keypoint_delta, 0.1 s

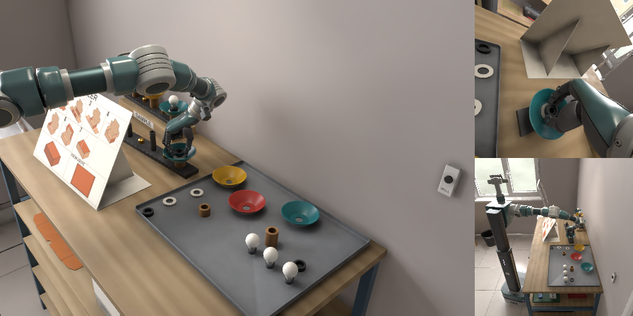R -166 710 1212, -1 100 0, -100 -1 -6, 24, tips 16 26 124, 24 64 126, 7 65 126, -10 42 58, -21 41 53. Base. Camera 787, 2 52 86, 100 -3 0

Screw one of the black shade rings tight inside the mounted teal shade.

R499503500487500498517501500t499503499i500499499m500496498r500500500l500500501 B500500500
